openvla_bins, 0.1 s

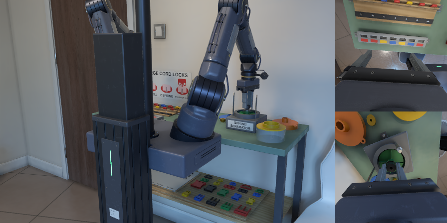R 365 -29 1468, 2 97 25, -76 17 -62, 27. L -205 -168 1697, 2 97 24, 81 13 -57, 110. Base. Camera 442, -2 -97 -24

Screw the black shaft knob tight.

128 128 128 129 169 138 85 128 128 128 128 128 128 255 128 128 128
